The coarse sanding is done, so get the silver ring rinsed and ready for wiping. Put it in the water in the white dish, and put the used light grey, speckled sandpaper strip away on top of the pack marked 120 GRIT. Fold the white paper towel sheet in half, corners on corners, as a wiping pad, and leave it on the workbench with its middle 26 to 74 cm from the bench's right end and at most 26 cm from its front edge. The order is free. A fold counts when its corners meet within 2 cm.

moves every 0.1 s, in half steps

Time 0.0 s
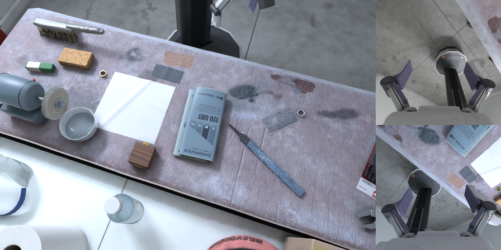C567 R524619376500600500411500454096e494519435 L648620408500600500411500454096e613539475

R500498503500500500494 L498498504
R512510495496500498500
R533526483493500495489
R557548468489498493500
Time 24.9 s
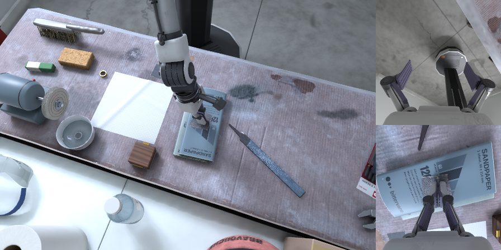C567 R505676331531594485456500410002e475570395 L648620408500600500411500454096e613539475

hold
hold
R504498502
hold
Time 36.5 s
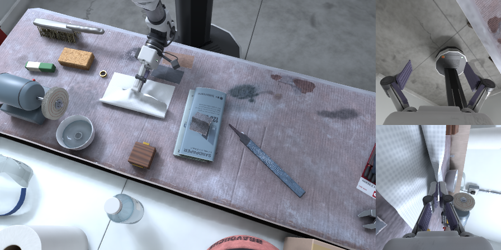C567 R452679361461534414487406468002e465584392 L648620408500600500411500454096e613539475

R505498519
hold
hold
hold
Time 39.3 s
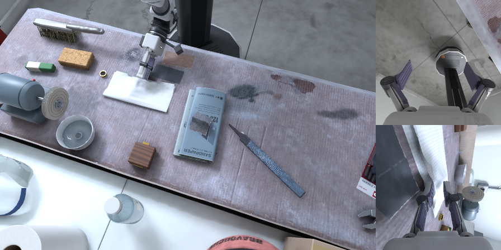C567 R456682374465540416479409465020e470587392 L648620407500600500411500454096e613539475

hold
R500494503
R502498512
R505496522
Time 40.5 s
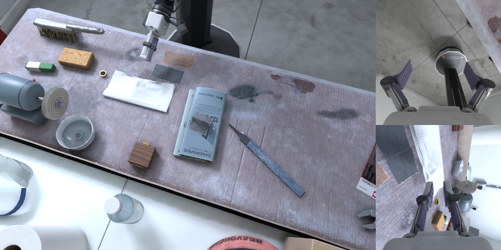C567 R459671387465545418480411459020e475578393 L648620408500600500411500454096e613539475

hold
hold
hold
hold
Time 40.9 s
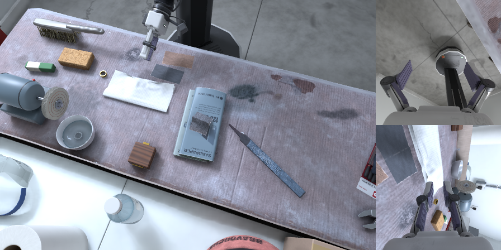C567 R459670387465545418480411459020e475578393 L648620407500600500411500454096e613540475

R500498503500500500540
hold
hold
hold
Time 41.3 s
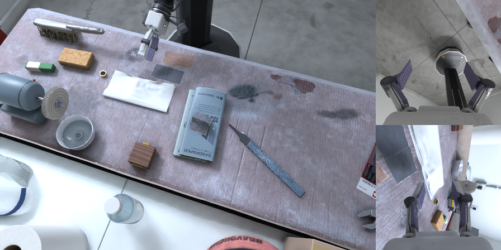C567 R459670387465545418480411459059e475578393 L648620408500600500411500454096e613539475

hold
hold
hold
hold
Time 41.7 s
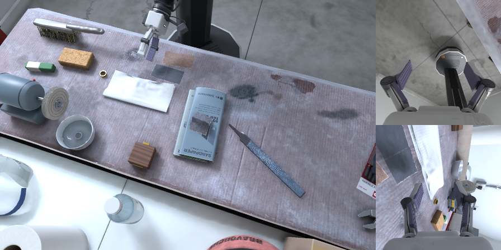C567 R459670387465545418480411459060e475578393 L648620408500600500411500454096e613539475

R500494503 L500494503
R500482503e506482500 L500482503e503492495
R500464503e506464500 L500462503e503472495
R500446503e506448500 L500446506e503456495
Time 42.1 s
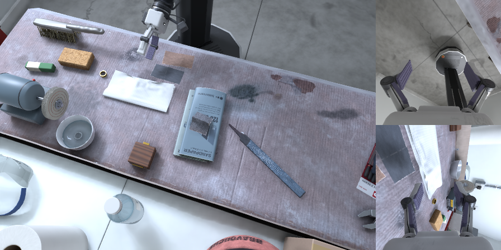C567 R459667387465545418480411459060e475575393 L648617407500600500411500454096e613537475

R498438504e501440502 L500438506e502454496
R500438503e501438502 L500438506e502456496
R500446503e504446502 L500446503e503460495
R500462503e513462500 L500464503e504468492
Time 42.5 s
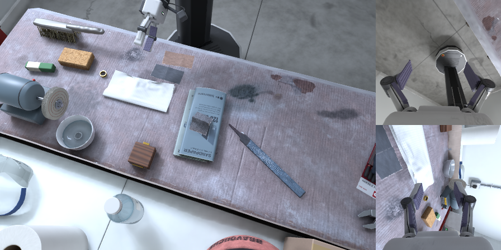C567 R459657387465545418480411459060e474564393 L648606408500600500411500454096e613526475

L501482502
hold
hold
hold
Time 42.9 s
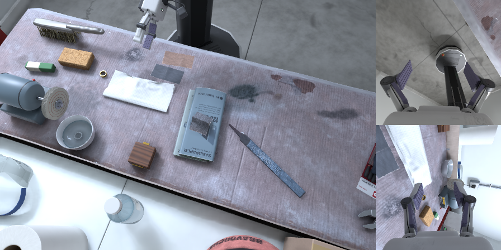C567 R459655387465545418480411459060e475562393 L648604407500600500411500454096e613523474

R500496503
hold
hold
hold
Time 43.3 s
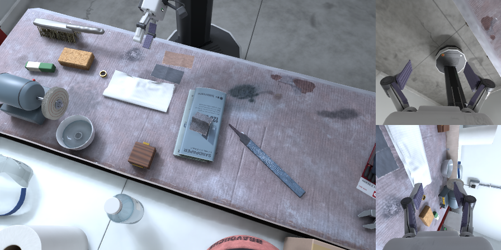C567 R459654387465545418480411459060e475562393 L648603408500600500411500454096e613523475

hold
hold
hold
hold
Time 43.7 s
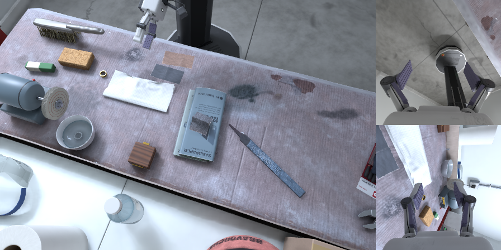C567 R459654387465545418480411459060e475562393 L648603407500600500411500454096e613523475

hold
hold
hold
hold
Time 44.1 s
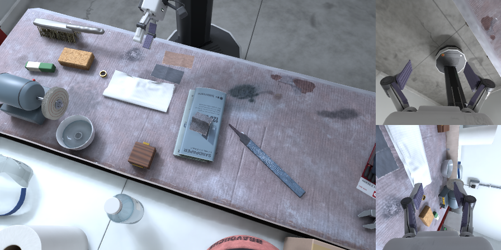C567 R459654387465545418480411459060e475562393 L648603407500600500411500454096e613523475

hold
hold
hold
hold
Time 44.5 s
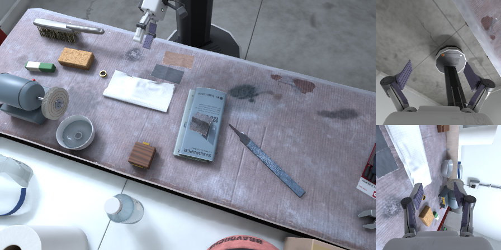C567 R459654387465545418480411459060e475562393 L648603407500600500411500454096e613523475

done
